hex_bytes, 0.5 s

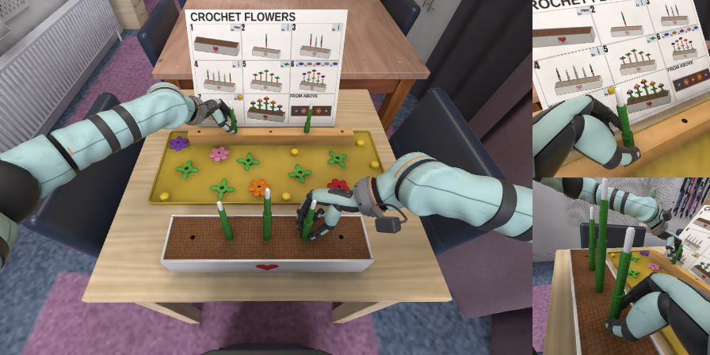R 75 427 185, -40 82 -42, -71 1 71, 4, tips 13 27 104, 13 50 104, 5 38 54. L -90 454 500, 57 82 0, 0 -1 -100, 16, tips 13 -19 104, 13 -59 106, 5 -37 62. Base. Head 0 40. Camera 1253, 0 81 58, 100 0 0

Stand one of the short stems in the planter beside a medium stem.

7168036A87D1804845E3D7FB7A48107F6869814800800800800800800800800800F807FD7977FA8018627F7800800800800800800800800
